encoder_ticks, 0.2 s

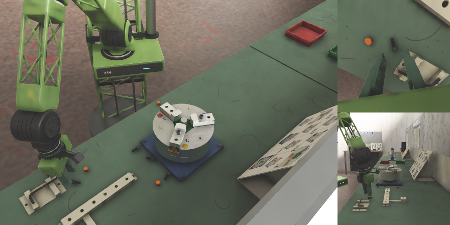R joints 17 38 97 12 46 -100, 848 -205 30, 3 14 -99, 97 -26 -1, 32. Torso joints 567. Base. Camera 1393 -28 838, -68 16 -72, 20 98 2
2242,2479,3157,2180,2570,910,32,567,0,0,2048

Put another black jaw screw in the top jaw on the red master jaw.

2242,2482,3158,2177,2564,914,32,567,0,0,2048
